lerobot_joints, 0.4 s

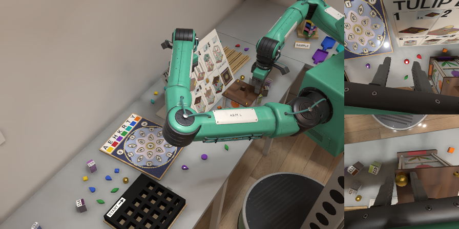R joints 98 4 -90 115 -82 88 -92, 362 95 178, -1 0 -100, -38 93 0, 32. L joints 117 70 -103 111 -77 99 45, 503 396 261, -1 1 -100, 7 -100 -1, 40. Torso joints 587. Base. Camera -318 1025 1176, 56 -39 -73, -58 -82 -1
{"right_j1.pos": 97.6, "right_j2.pos": 4.5, "right_j3.pos": -89.7, "right_j4.pos": 114.5, "right_j5.pos": -82.4, "right_j6.pos": 87.6, "right_j7.pos": -92.4, "right_grip.pos": 29, "left_j1.pos": 116.9, "left_j2.pos": 69.7, "left_j3.pos": -102.9, "left_j4.pos": 110.9, "left_j5.pos": -77.1, "left_j6.pos": 98.8, "left_j7.pos": 45.2, "left_grip.pos": 36, "t1.pos": 586.9, "forward.pos": 0.0, "left.pos": 0.0, "turn_left.pos": 0.0}

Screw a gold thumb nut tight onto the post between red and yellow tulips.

{"right_j1.pos": 98.3, "right_j2.pos": 4.5, "right_j3.pos": -90.4, "right_j4.pos": 114.5, "right_j5.pos": -82.0, "right_j6.pos": 86.8, "right_j7.pos": -79.4, "right_grip.pos": 0, "left_j1.pos": 116.9, "left_j2.pos": 69.7, "left_j3.pos": -102.9, "left_j4.pos": 110.9, "left_j5.pos": -77.1, "left_j6.pos": 98.7, "left_j7.pos": 45.3, "left_grip.pos": 36, "t1.pos": 587.4, "forward.pos": 0.0, "left.pos": 0.0, "turn_left.pos": 0.0}
